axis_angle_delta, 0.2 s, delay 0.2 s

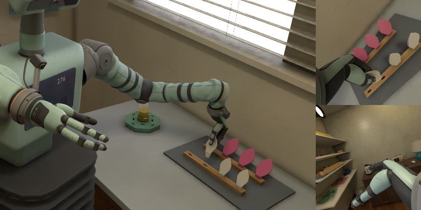R 442 -253 534, 67 64 -38, 73 -66 17, 81, tips 13 -10 103, 18 89 104, 3 90 105. L 383 505 116, -13 -41 -90, -29 -86 43, 3, tips 13 -31 105, 18 -46 105, 3 -46 105. Base. Camera 852 -786 937, -43 78 -46, 85 52 9

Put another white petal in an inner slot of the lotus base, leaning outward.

right position: 0.0 0.0 0.0
left position: -3.0 1.4 2.3; rotation: -0.01 0.04 -1.00 2.7; gripper: 0.0; thumb: 0.0 -0.2 0.0; index: 0.0 0.1 0.0; middle: 0.0 0.1 -0.1
base: 0.0 0.0 0.0
